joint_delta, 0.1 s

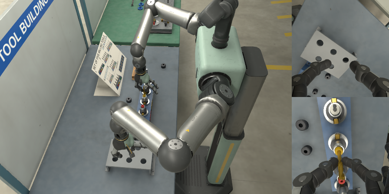R joints 98 35 -117 117 -67 -1 -9, 422 -162 194, -6 0 -100, -100 2 6, 4, tips 0 -12 145, 23 82 143, 0 9 147, -23 83 143. L joints 122 63 -123 118 -79 10 -7, 452 350 315, 1 0 -100, 85 52 1, 32, tips 0 26 145, 23 -103 129, 0 -24 146, -23 -102 129. Torso joints 896. Base. Camera 259 891 1346, 9 -65 -75, -99 -9 -5

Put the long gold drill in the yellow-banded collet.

R493499497495504494495496t500505498i500500500m500492496r500500500 L500500500500500500500501t500500500i500500500m500500500 B500500500
